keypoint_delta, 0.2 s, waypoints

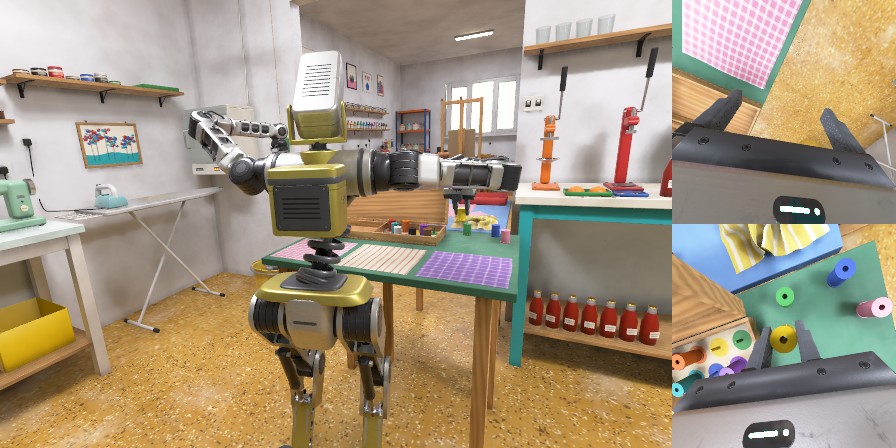R 480 290 1317, 24 91 35, 82 0 -57, 31. L -222 156 1369, 0 100 0, -97 0 25, 110. Base. Camera 399, -1 23 97, 100 5 0

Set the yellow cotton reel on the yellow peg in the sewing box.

R466501522501499497493499507 L500500500 B500500500
